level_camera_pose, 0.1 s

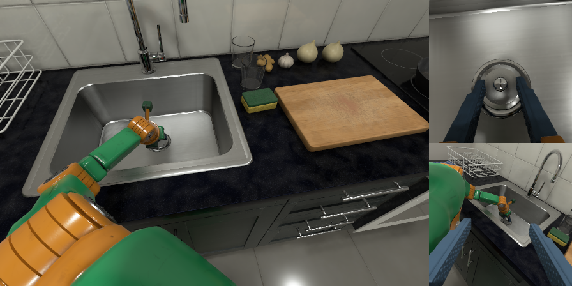R 163 140 8, -72 30 62, 61 -16 78, 80. L -207 573 478, -10 82 56, 99 0 17, 42. Camera 1339, 0 78 62, 100 0 0
R541535252428530562561484578080 L448643370490582556599500517042

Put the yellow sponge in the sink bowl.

R541535252428530563561484578080 L448637369491583556599500516042
